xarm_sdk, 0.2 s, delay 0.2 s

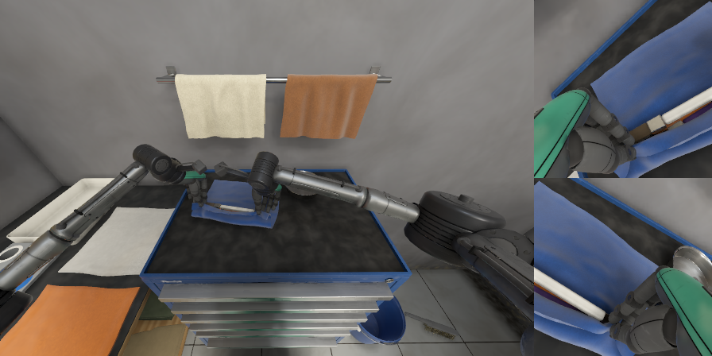R 486 23 159, -11 11 -99, 97 -18 -13, 0, tips 14 37 125, 22 50 126, 4 51 125, -13 47 122, -28 49 110. L 517 211 161, -14 -6 -99, -97 20 13, 0, tips 14 -37 126, 19 -52 126, 3 -51 125, -12 -47 122, -28 -49 110. Base. Head 0 36. Camera 101 0 578, 79 0 -61, 0 -100 0
right.set_servo_cartesian([485.7, 23.4, 158.8, -172.7, -4.9, 78.8])
right.set_gripper_position(0)
right.move_thumb(14.0, 37.2, 125.4)
right.move_index(22.5, 49.9, 125.5)
right.move_middle(4.2, 51.3, 124.8)
right.move_ring(-12.7, 46.8, 121.5)
right.move_little(-28.0, 48.8, 109.6)
left.set_servo_cartesian([516.9, 210.8, 160.8, 172.8, -5.2, -100.8])
left.set_gripper_position(0)
left.move_thumb(13.9, -37.5, 125.8)
left.move_index(18.6, -51.8, 125.9)
left.move_middle(3.4, -50.8, 125.3)
left.move_ring(-12.5, -46.9, 122.0)
left.move_little(-28.0, -49.0, 109.6)
base.move(0.0, 0.0, 0.0)
head.move(-0.1, 36.1)

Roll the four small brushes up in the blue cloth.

right.set_servo_cartesian([494.3, 21.7, 159.5, -169.8, -4.8, 78.9])
right.move_thumb(17.5, 63.8, 114.5)
right.move_index(20.0, 38.2, 120.6)
right.move_middle(4.9, 46.1, 122.5)
right.move_ring(-12.6, 47.5, 121.1)
right.move_little(-27.8, 49.2, 109.6)
left.set_servo_cartesian([525.5, 208.8, 160.7, 169.8, -4.8, -100.5])
left.move_thumb(17.3, -64.9, 114.8)
left.move_index(19.4, -36.1, 119.9)
left.move_middle(4.7, -45.7, 122.7)
left.move_ring(-12.5, -47.5, 121.9)
left.move_little(-27.8, -49.4, 109.6)
base.move(-0.1, 0.0, 0.0)
head.move(-0.2, 36.0)
